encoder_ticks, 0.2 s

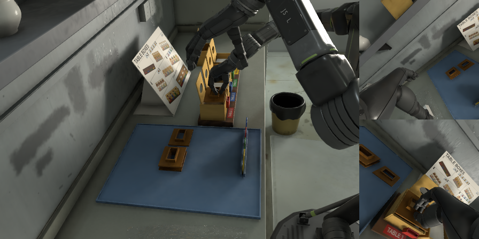R joints 69 46 -79 112 37 -76 66, 504 -177 130, 5 -5 -100, 100 2 5, 0, tips 15 39 124, 24 54 125, 7 54 125, -10 42 56, -22 42 51. L joints 109 58 -62 104 84 -104 43, 433 291 473, 0 0 -100, -100 0 0, 96, tips 15 12 123, 21 -106 124, 4 -106 125, -13 -107 122, -28 -104 102. Torso joints 355. Base. Camera 332 990 793, 24 -80 -56, -97 -23 -9
2832,2573,1154,3317,2473,1178,2799,0,15,39,124,24,54,125,7,54,125,-10,42,56,-22,42,51,3293,2708,1339,3232,2999,864,2537,96,15,12,123,21,-106,124,4,-106,125,-13,-107,122,-28,-104,102,355,0,0,2048

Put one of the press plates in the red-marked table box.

2831,2581,1156,3315,2473,1185,2792,0,16,49,120,23,49,123,6,48,122,-11,42,56,-22,42,51,3293,2708,1339,3232,2999,864,2537,96,15,12,123,21,-106,124,4,-106,125,-13,-107,122,-28,-104,102,355,0,0,2048
